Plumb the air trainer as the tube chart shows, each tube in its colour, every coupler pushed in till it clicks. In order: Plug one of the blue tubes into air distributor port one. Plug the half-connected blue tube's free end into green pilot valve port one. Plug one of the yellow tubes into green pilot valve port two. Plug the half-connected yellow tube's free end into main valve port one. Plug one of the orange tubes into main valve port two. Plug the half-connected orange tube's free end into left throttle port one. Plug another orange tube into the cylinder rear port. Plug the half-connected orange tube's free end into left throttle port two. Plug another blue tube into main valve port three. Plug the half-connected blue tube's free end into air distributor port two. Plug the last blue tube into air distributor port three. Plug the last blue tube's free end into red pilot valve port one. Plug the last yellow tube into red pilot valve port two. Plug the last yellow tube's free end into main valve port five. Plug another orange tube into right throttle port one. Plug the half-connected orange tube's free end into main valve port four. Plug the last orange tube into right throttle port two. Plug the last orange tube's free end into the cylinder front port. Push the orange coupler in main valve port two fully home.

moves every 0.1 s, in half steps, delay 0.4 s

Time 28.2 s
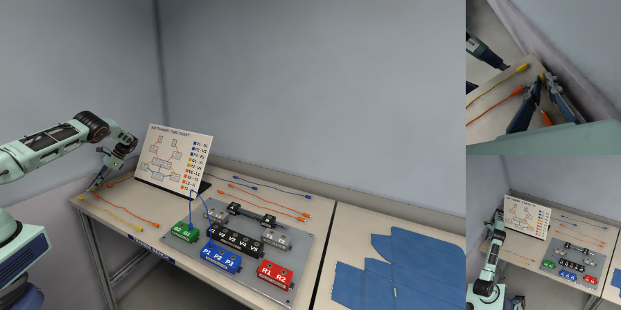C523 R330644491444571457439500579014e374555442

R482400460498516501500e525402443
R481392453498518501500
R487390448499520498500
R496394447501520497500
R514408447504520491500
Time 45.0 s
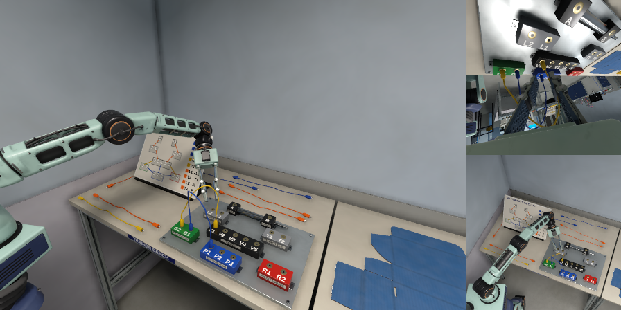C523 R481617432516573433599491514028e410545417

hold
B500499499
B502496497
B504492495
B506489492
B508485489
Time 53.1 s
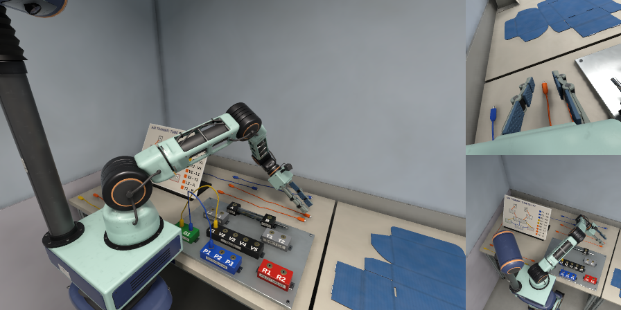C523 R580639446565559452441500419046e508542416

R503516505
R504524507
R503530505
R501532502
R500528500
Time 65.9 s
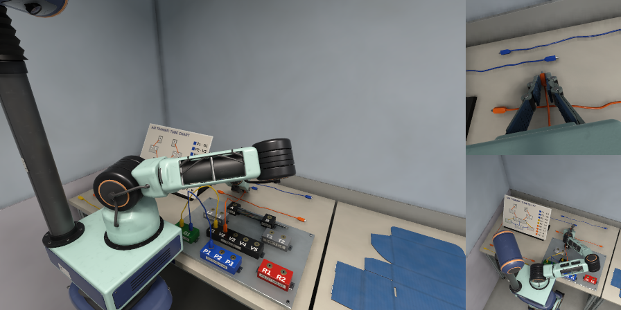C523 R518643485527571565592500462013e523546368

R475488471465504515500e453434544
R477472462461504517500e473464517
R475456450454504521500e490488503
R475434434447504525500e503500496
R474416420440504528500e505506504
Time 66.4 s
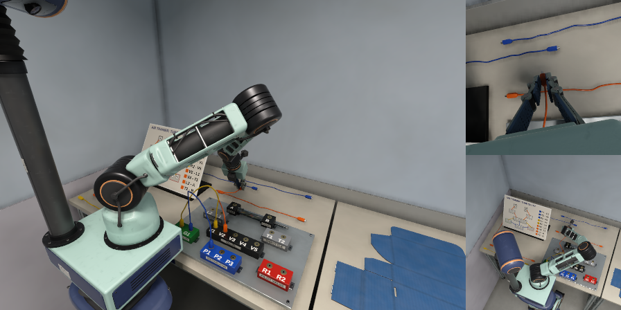C523 R511637479519588543591500459013e510520381

R472420413436504533500e503512526
R469436414434506534500e503520546
R466468423434506534500
R468504429436506533500
R469542435440504531500e517572577
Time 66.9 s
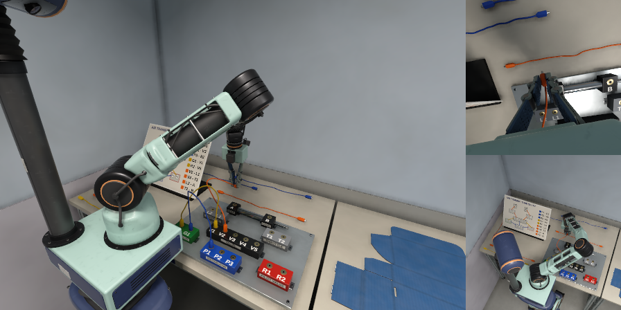C523 R505620462499600498590500455013e509519382

R471568447450504525500e518582570
R480566468468502517500e514570547
R491550484486500508500
R499528494
hold
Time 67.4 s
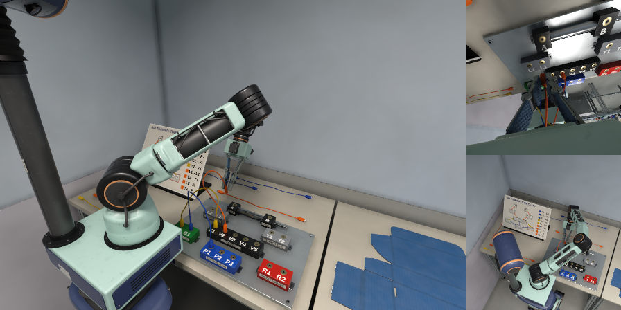C523 R496620442469579446587500451013e513534400

hold
hold
R499508498
R499516498
R499518498
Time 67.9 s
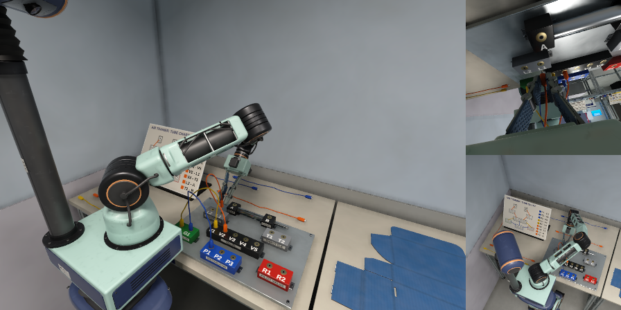C523 R494629439465571439587500450013e514540403

R500518500
R500516500
R500512500
R500510500
R500510500
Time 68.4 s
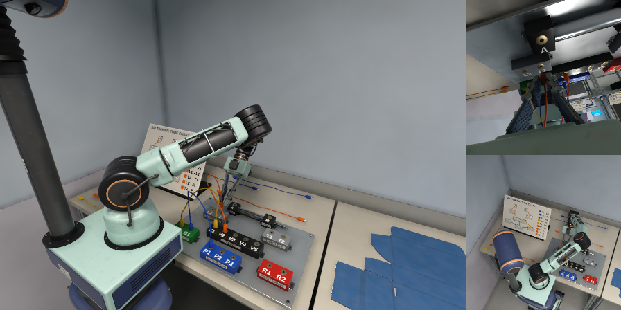C523 R494632439465571439587500450013e514542404

R500514500
R500516500
R500520500
R500524500
hold
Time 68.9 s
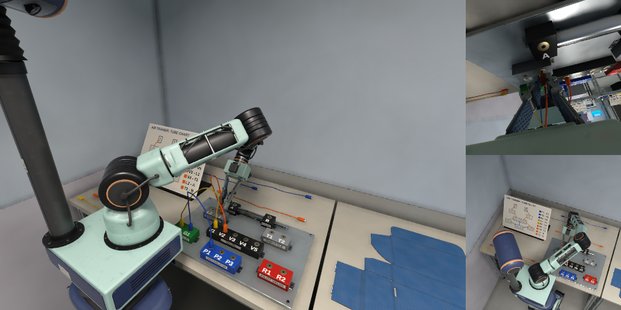C523 R494635439465571439587500450013e515544405

hold
R500508500
R500500500
R500498500
hold
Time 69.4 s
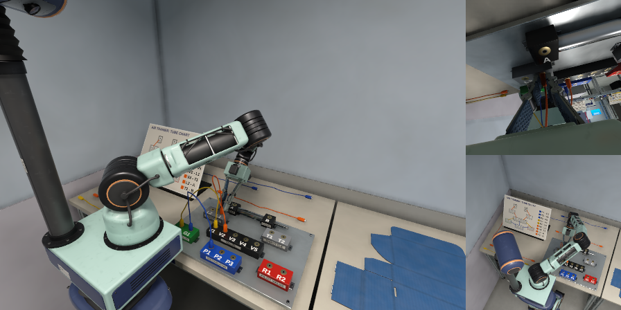C523 R494637439464570438587500450013e515545406

hold
R500498500500500500514
hold
hold
hold
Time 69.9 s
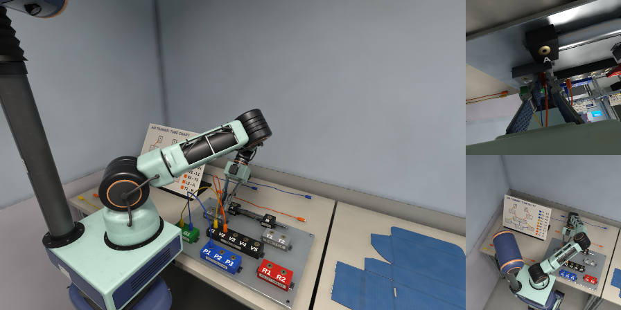C523 R494637439465571439587500450013e515544405

R503494505
R509480516
R513464527502502499500
R514450538502504499500
R489454550508514493500
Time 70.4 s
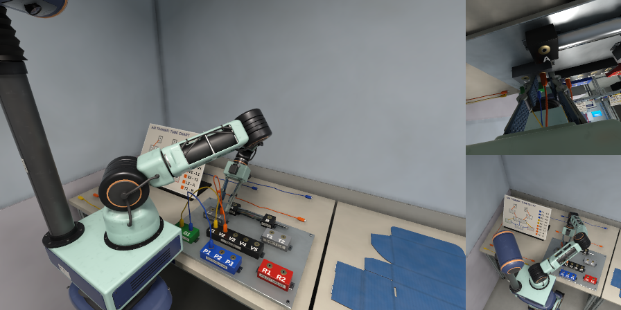C523 R494636439465571439587500450028e514544405

R446468564521530484500e489454483
R414482568529542477500
R403490568531546474500
R402496566529548470500
R403498556526550469500
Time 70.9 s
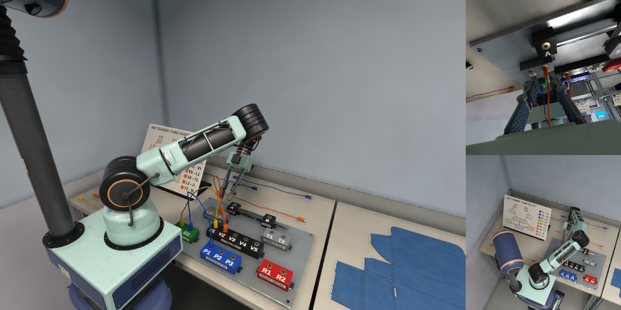C523 R493626450463575446582499443028e511537406

R411500542523552467500
R419500527521554463500
R431500511517554465500
R441500496511552466500
R454502482508550468518e395436512
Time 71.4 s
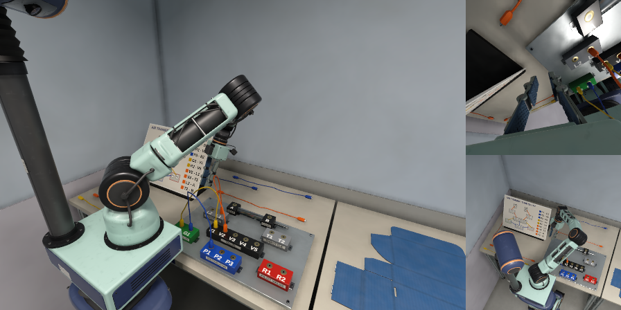C523 R468624467472594483550499413028e499515402

R462502473503548469500
R467502461500550470500
R472502454497550470500
R475504443492552470500
R474504437489554467500
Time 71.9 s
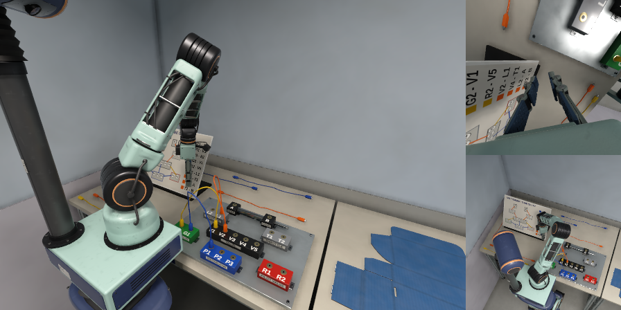C523 R451625466502600500503500400031e470494406

R468506429483554466500
R456508424478552464500
R445512421475542463500
R433516420472526465500
R435528431474514469500
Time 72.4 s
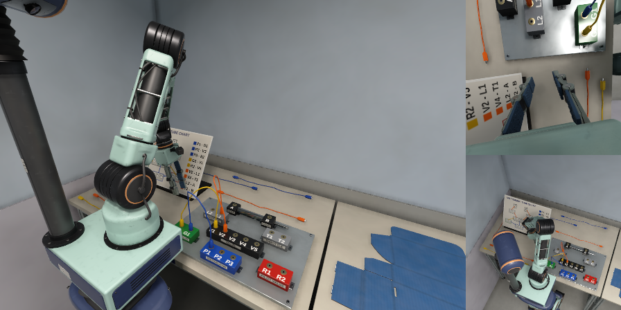C523 R443625451529595486456501410046e451493414

R443544447478506476500e444580586
R461550467485502485500
R484544484
R494532494
R498514501
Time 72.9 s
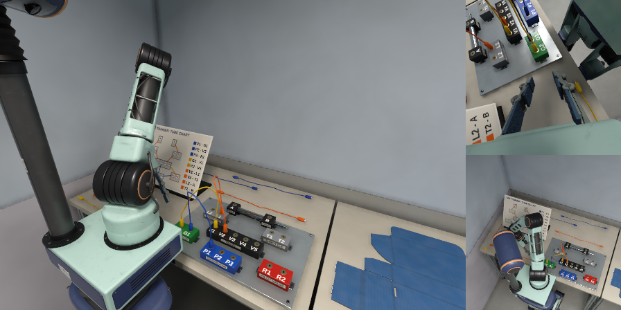C523 R428631432550575456433501426046e436510437

hold
hold
hold
R502504499498500501482
R504510498
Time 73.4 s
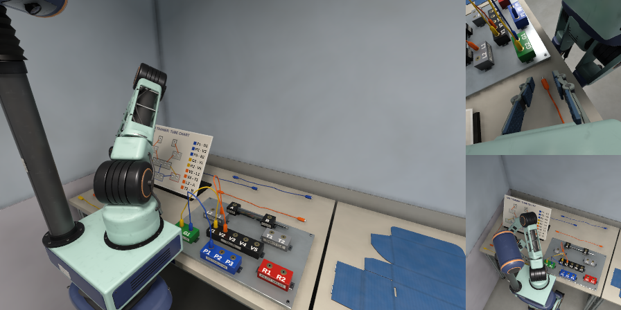C523 R424639428553570453433501426046e432516443

R504520500
R502528499
R500532500
R500530500
R500522500
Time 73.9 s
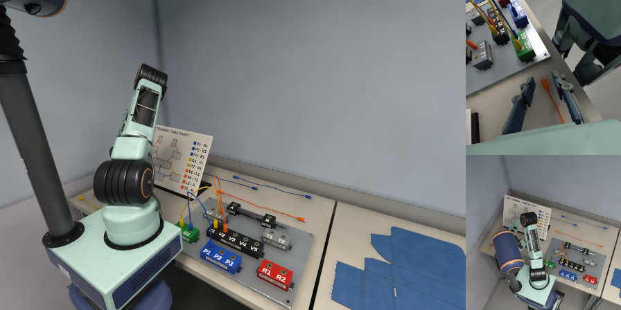C523 R424640428553570452433500426032e432518444

R500514500500500500479
R500506500
R500504500501500502500
hold
hold
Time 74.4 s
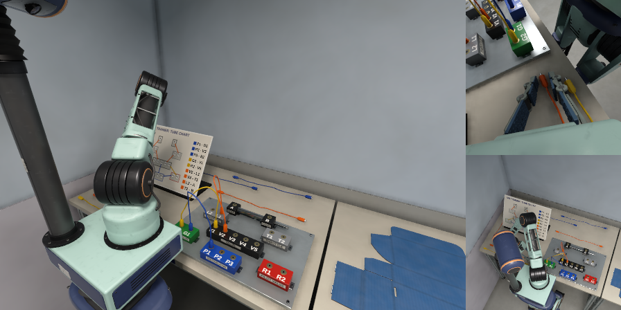C523 R425648428553570452433500426028e431523447

hold
R499500498
R499484498
R502462499
R513444499501500502500
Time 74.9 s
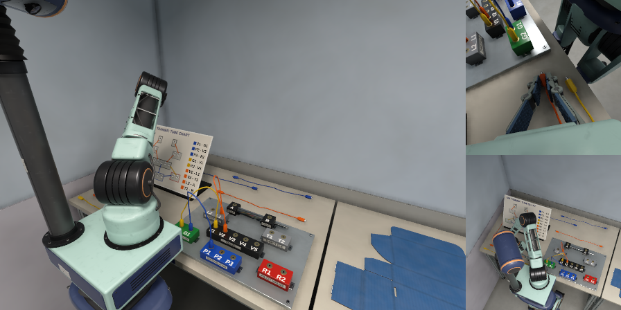C523 R425648428553570452433500426014e431523447

R530434500501500502500
R559428499505500504500
R587428500507498508500e565418416
R600430499508498510500e566418400
R603432500508498510500
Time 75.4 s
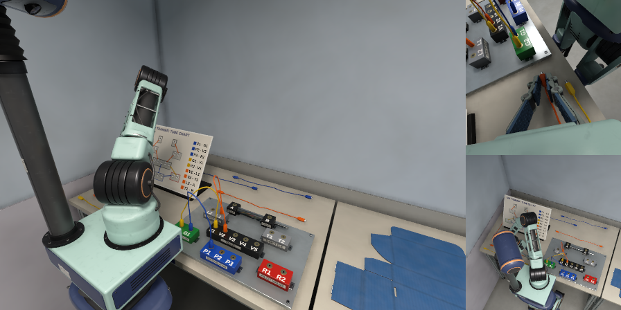C523 R427639428552572453433500426014e435513440

R597440506510498510500
R594448512514498513500
R590458521516498516500
R584464531519496522500
R574474543524496528500
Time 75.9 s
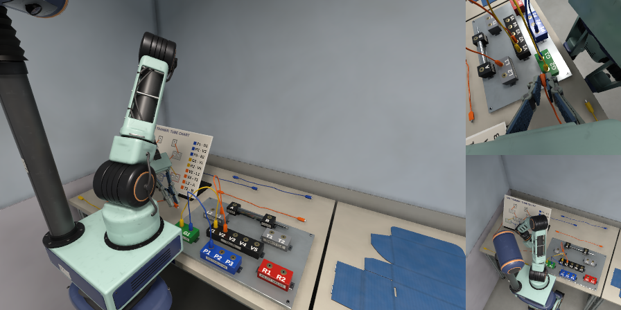C523 R451620428545580460434499425014e449491411

R568484554526496531500
R566492562531494535500
R559500566533494539500
R553504562533494539500
R551508554533494539500
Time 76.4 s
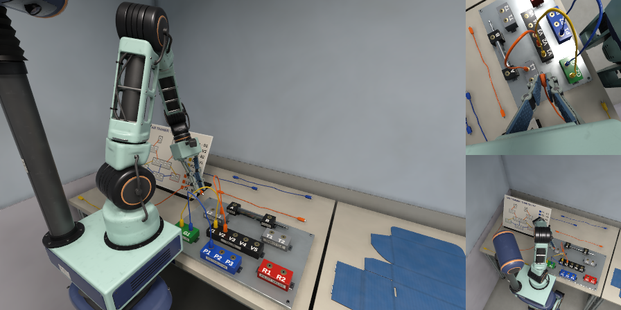C523 R473610436526594477436499424014e450483389

R551512543531494540500
R550514529530494538500e607538475
R548518512531492540500e616552461
R551520497530490543500e623566450
R551526481529490541500e620580445
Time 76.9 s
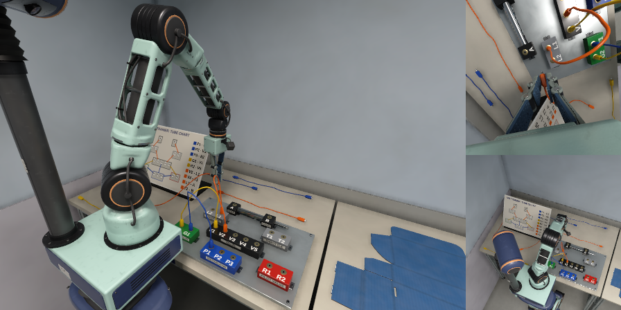C523 R489611452490599506440499420014e468487386

R547534469526490538500
R540546469521492534500
R532554475515494526500
R517552486508496514500
R505540493503498505500
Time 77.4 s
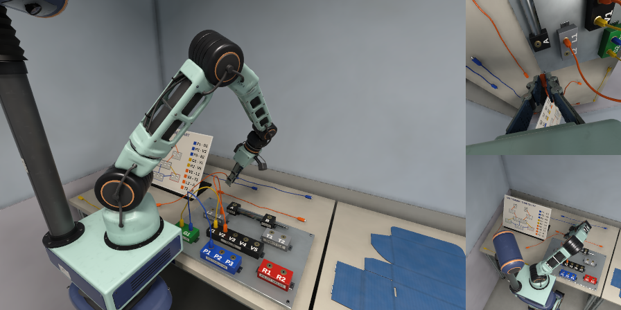C523 R503616452453583529447500416014e499506373

R501522497
hold
hold
hold
hold
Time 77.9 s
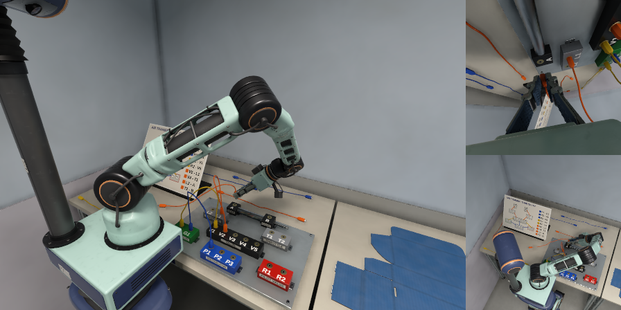C523 R509628447438571535450500413014e512522369

R496510502
R492518502499500503500
R494520501
R500518500
R502516499
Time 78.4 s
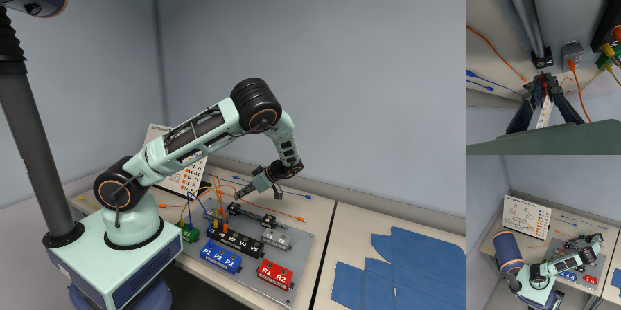C523 R509629448439571535450500413014e512522370

R502514499
R500512500
R500512500
R500512500
R500516500
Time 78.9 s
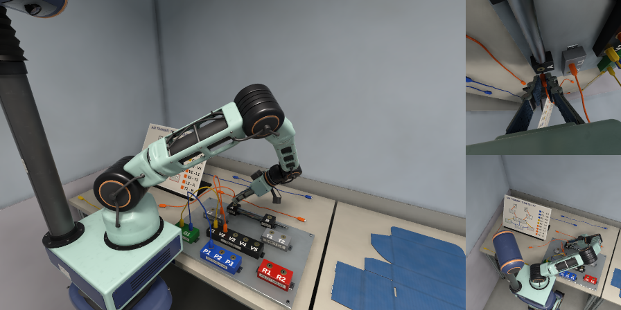C523 R508634448438570535450499413014e514525370

R498520501
R498524501
R498520501
hold
R498508501
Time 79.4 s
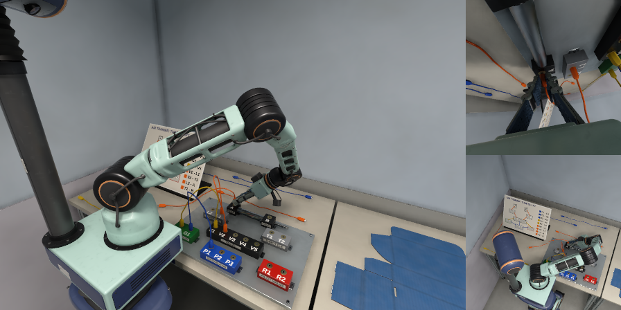C523 R508636448437570535450499413014e515528371

R498500501
R498498501
hold
hold
hold
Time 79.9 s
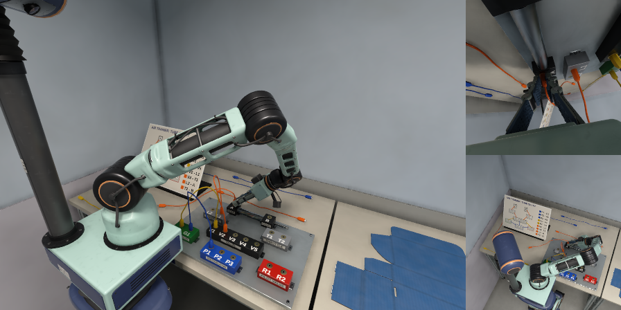C523 R508637448438570535450499413013e515528371

R500500500500500500514
hold
hold
R500500500
R502496499
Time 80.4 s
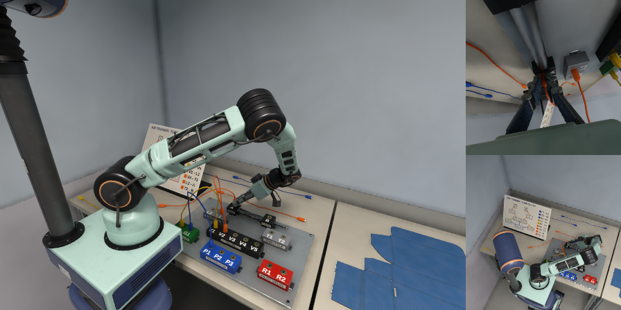C523 R508637448438571535450499413014e515527371

R511484494
R521470488
R531454485499502498500
R539444492494506494500
R537450525488522482500
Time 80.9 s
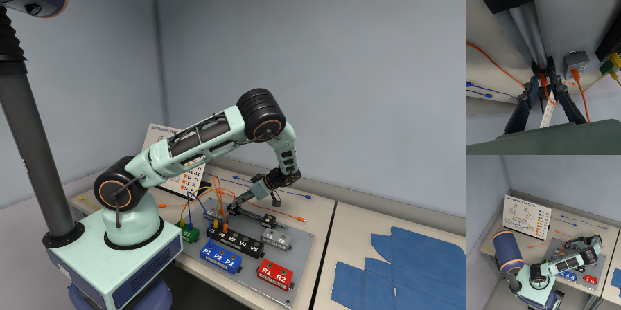C523 R508636448438571535450499413028e515526370

R526464559477536471500
R511472569470544466500
R497476561468548467500
R476476539468554472500
R454476516472554479500
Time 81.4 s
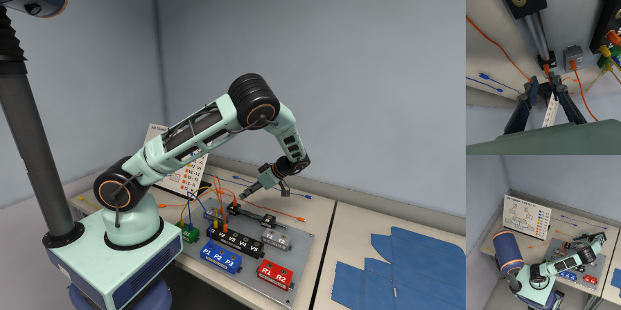C523 R518624449450579536440498420028e505513374

R442476498473554485500
R433478487474554489500
R427480476476552493500
R422480470475552496500
R414480465475554500500
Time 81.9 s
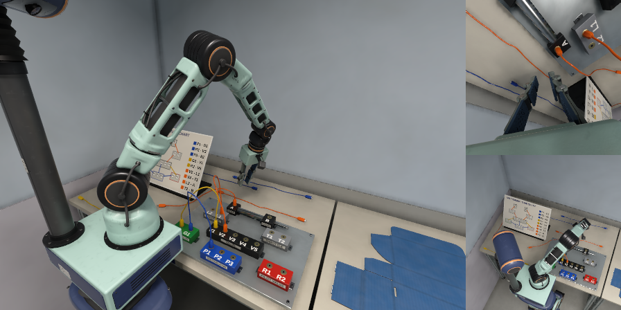C523 R512617460487596525410498457028e477492390

R409482463476556502518
R405486464475560505500
R401492470473562508500
R402500479473562513500
R401508486474562515500
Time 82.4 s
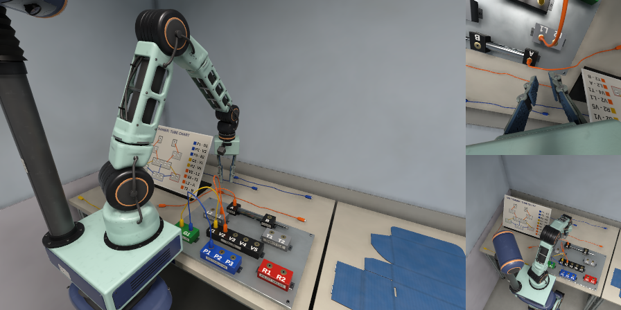C523 R490612453499600505400499507028e455484391

R404516496476560518500
R404524508477560524500
R408534519479560528500
R407544526481562529500
R407554535484562529500
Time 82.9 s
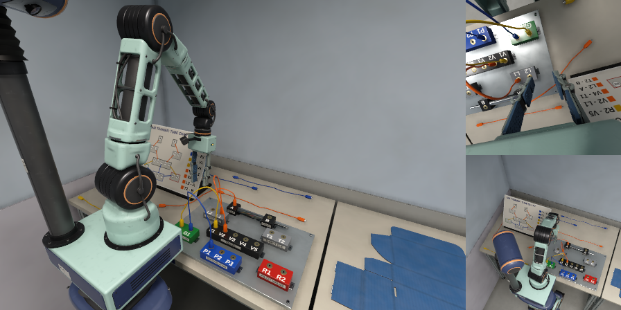C523 R463611447488598484421500561046e451485396

R411562538490560531500
R423572538494554531500
R436576533497546527500
R459566520500530516500
R481548511502516508500
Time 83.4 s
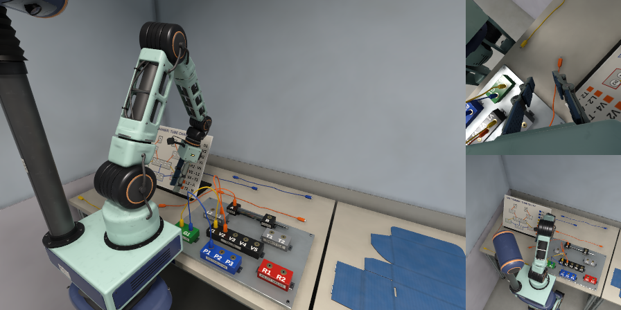C523 R438622453455588483466501594046e460494412

R496522505
hold
R500500500
hold
hold
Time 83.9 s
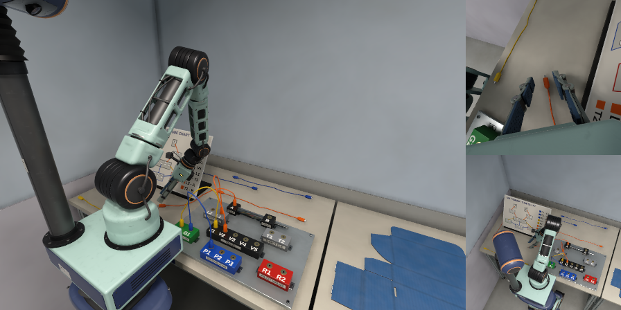C523 R426639459439579496495501600046e470505422

hold
R500506500500500500482
R500512500500502500500
R502520499
R502526499
R500530500
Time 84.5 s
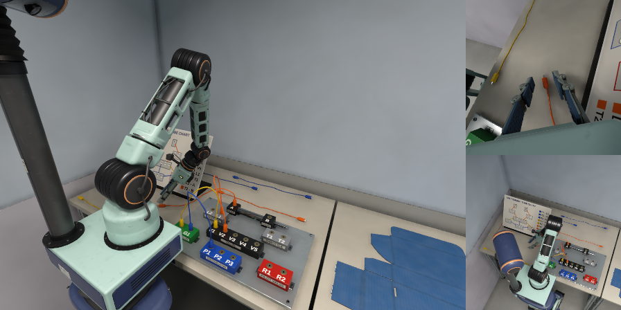C523 R426639459439579497495500600045e471505422

R500530500
R500522500500502500500
R501514502500502500479
hold
hold
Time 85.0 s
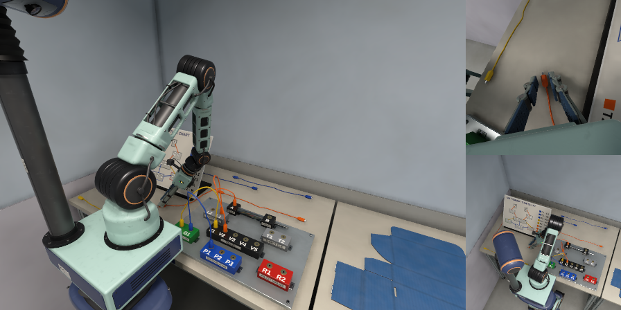C523 R426646458439579497496500600028e474510426

hold
hold
hold
R499500503
R499484503
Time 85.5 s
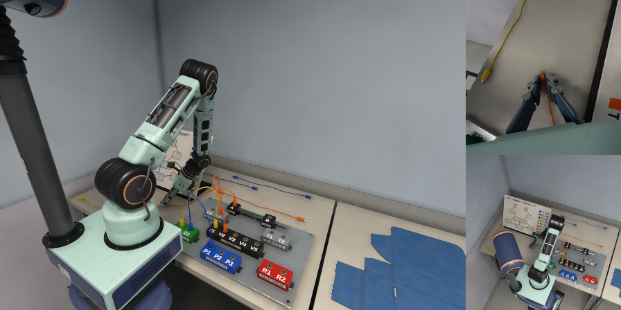C523 R426648458438579498497500600014e475512426

R501462502
R511442503501502493500
R526436513500504484500
R553440530498512467500
R581442542498518451500
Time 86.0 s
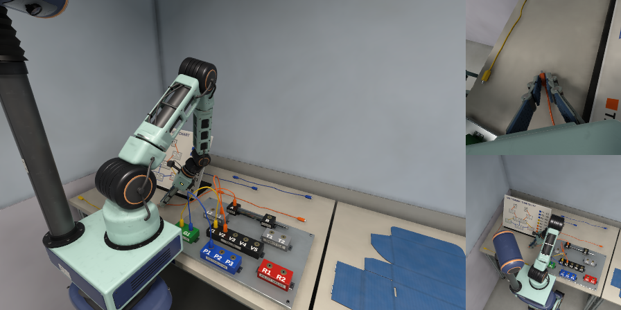C523 R426644459439579498497500600013e473508424

R596440538497522445500
R600440525494524444500
R606438510491526443500
R605438495489526442500
R593452478484526442500
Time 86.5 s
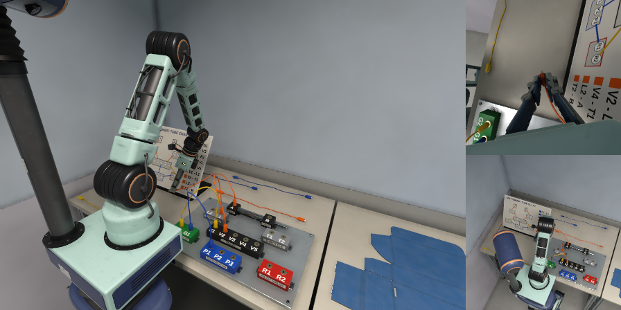C523 R443627466468595503510500600013e452492411

R581470464481524442500
R562490454478522439500
R546506443474520437500
R530524438473516439500
R522538436474514441500
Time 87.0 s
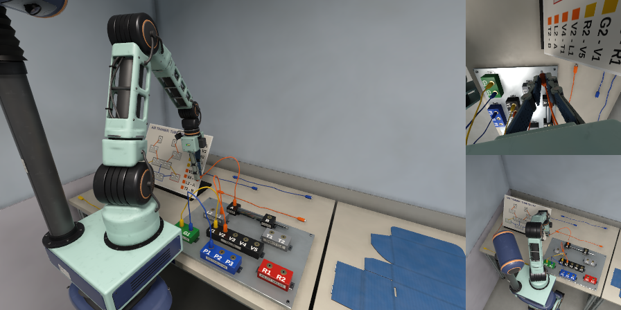C523 R469613463519598493533500594013e437487404

R516550443476512449500e432570592
R511556457480510463500e444576586
R508554473488506479500e462564564
R503542489495502491500
R500522496
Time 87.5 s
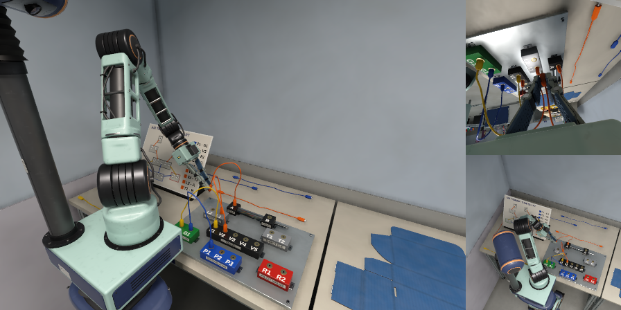C523 R477620447563571467547500588013e420498422

hold
hold
hold
hold
R505504497
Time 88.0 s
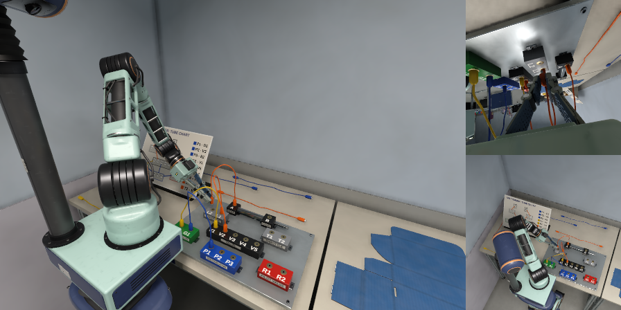C523 R478629443568562461550500587013e414508432

R509508495499500498500
R505510497
R500510500
R500512500
R500516500
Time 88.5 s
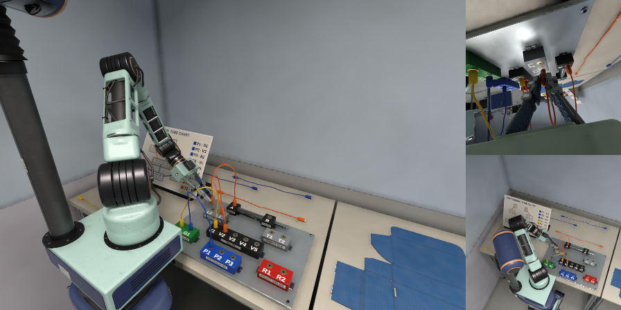C523 R479630443568561461550500587013e415509433

R500516500
R500512500
R501510502
R500512500
R500514500
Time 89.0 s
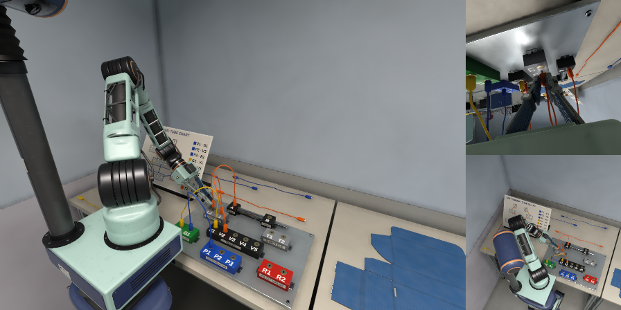C523 R479634443569561461550500587013e414512435

R500516500501500502500
R500520500
R500524500
hold
hold
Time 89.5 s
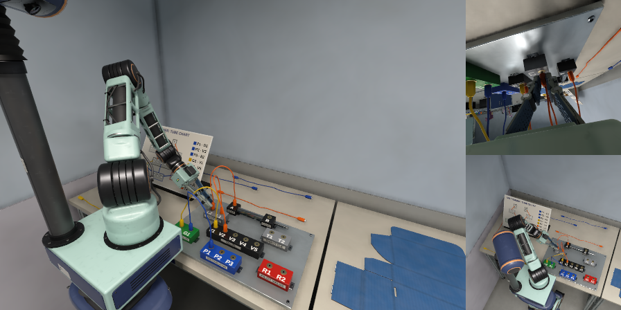C523 R479636443569561461550500587013e413514437

R500508500
R500500500
hold
R500500500
hold
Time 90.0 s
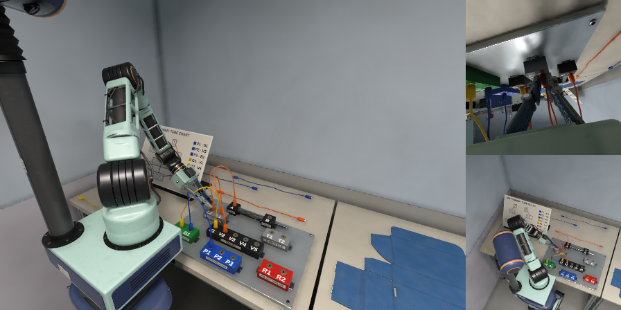C523 R479637443569560460550499587013e412515438

R500500500
R500500500500500500514
hold
hold
hold
R498498501
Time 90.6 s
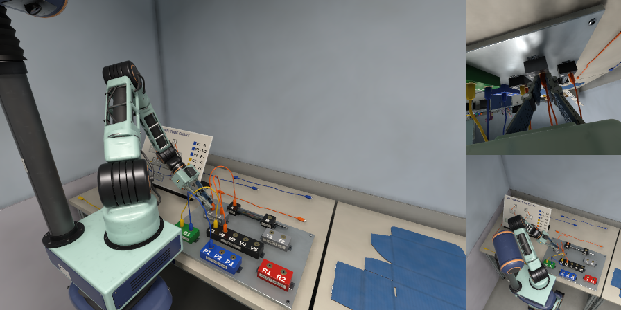C523 R479637443569561461550500587014e413514437

R489486506
R476470515
R464452527501500502500
R460434540502500504500
R471416559505500509500
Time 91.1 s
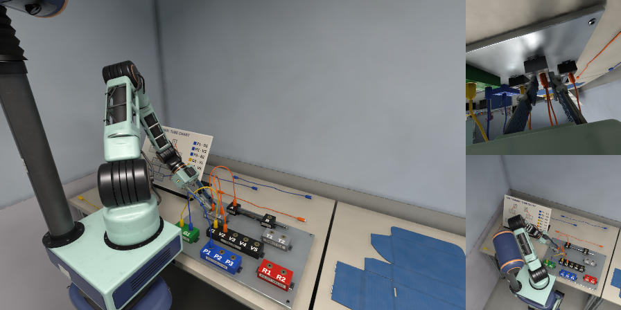C523 R478635443569561461550500587028e413513436

R483406576508502514500
R494404581509502516500
R498402583509500516500
R499402585509500516500
R499406585509500516500
